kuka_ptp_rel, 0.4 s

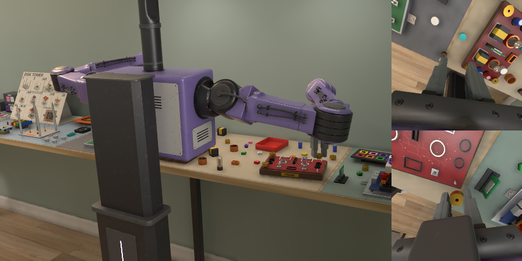R joints 152 99 26 121 -61 -113 24, 390 -412 97, 0 0 -100, 63 -77 0, 23. L joints 99 80 90 130 -43 -119 -71, 385 289 182, 0 0 -100, 32 -95 0, 32. Torso joints 723. Base. Camera -993 -823 600, 80 53 -28, 53 -84 -5

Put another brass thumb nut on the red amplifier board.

R: PTP_REL {A1 0.18, A2 -1.21, A3 -1.31, A4 0.28, A5 -1.29, A6 2.52, A7 -0.28}
R: GRIP(0.0)
L: PTP_REL {A1 -0.01, A2 0.03, A3 0.00, A4 -0.02, A5 -0.01, A6 0.01, A7 -0.05}
